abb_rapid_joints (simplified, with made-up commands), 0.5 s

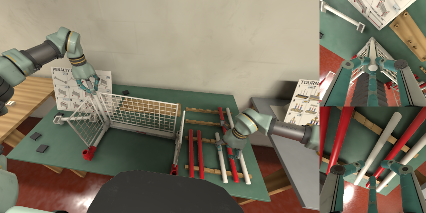R joints 72 51 -99 104 -132 84 -57, 449 -278 85, 0 0 -100, -1 -100 0, 44, tips 0 -30 147, 26 15 147, -26 15 147. L joints 93 51 -90 71 -126 113 -37, 569 414 292, 0 -1 -100, 94 -34 0, 14, tips 0 15 145, 13 -7 145, -13 -8 146. Torso joints 409. Base. Head 8 46. Camera 106 12 715, 68 10 -72, 14 -99 0
T_ROB_R: MoveAbsJ [72.4,50.7,-99.2,104.1,-131.5,84.5,-56.7], v10, fine, tool0;
T_ROB_R: g_MoveTo 44.5;
T_ROB_R: Set_thumb [0.0,-30.2,146.5];
T_ROB_R: Set_index [26.0,15.4,146.5];
T_ROB_R: Set_middle [-26.4,14.8,146.9];
T_ROB_L: MoveAbsJ [92.8,51.0,-89.7,70.7,-125.8,113.2,-37.2], v10, fine, tool0;
T_ROB_L: g_MoveTo 13.7;
T_ROB_L: Set_thumb [0.0,15.4,144.9];
T_ROB_L: Set_index [12.5,-7.2,145.4];
T_ROB_L: Set_middle [-12.7,-7.5,145.9];
Set_torso [408.7];
Set_base [0.0,0.0,0.0];
Set_head [7.9,46.0];

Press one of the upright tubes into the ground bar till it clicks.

T_ROB_R: MoveAbsJ [72.5,50.8,-99.2,104.4,-131.7,84.5,-56.5], v10, fine, tool0;
T_ROB_R: Set_thumb [0.0,-30.8,146.9];
T_ROB_R: Set_index [26.6,15.0,146.5];
T_ROB_R: Set_middle [-26.1,14.7,146.8];
T_ROB_L: MoveAbsJ [92.9,51.3,-89.8,71.2,-125.8,113.3,-37.0], v10, fine, tool0;
T_ROB_L: g_MoveTo 18.4;
T_ROB_L: Set_thumb [0.0,-8.6,130.6];
T_ROB_L: Set_index [-18.4,10.6,120.7];
T_ROB_L: Set_middle [19.4,10.7,119.9];
Set_base [0.1,0.0,0.0];
